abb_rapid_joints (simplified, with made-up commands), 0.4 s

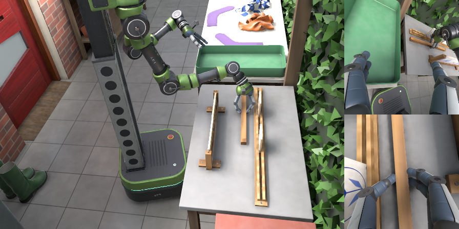R joints -6 11 85 139 68 17, 566 -299 22, -14 -49 -86, -96 27 0, 21, tips 0 -19 145, 12 19 146, -12 19 146. L joints 22 -17 130 80 -102 65, 429 143 192, 60 -51 -62, -33 -86 38, 126, tips 0 75 145, 12 -74 147, -12 -74 147. Torso joints 636. Base. Camera 168 -1556 1220, 1 74 -67, 99 -11 -11
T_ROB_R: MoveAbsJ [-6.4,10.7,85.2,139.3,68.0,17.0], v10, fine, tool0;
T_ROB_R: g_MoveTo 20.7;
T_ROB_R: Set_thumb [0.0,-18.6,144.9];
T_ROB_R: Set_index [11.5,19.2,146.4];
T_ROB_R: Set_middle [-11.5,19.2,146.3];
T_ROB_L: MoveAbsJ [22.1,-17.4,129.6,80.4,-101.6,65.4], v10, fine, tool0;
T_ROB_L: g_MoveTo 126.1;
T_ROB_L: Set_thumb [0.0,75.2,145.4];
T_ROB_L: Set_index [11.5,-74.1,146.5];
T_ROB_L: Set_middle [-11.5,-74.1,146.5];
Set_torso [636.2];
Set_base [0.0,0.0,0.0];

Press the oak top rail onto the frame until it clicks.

T_ROB_R: MoveAbsJ [-3.6,9.6,96.6,142.2,74.4,8.2], v150, fine, tool0;
T_ROB_R: g_MoveTo 6.3;
T_ROB_R: Set_thumb [0.0,-8.6,141.9];
T_ROB_R: Set_index [11.5,10.2,144.4];
T_ROB_R: Set_middle [-11.5,10.2,144.4];
T_ROB_L: MoveAbsJ [22.1,-17.5,129.7,80.4,-101.6,65.4], v10, fine, tool0;
Set_base [0.0,0.1,0.0];
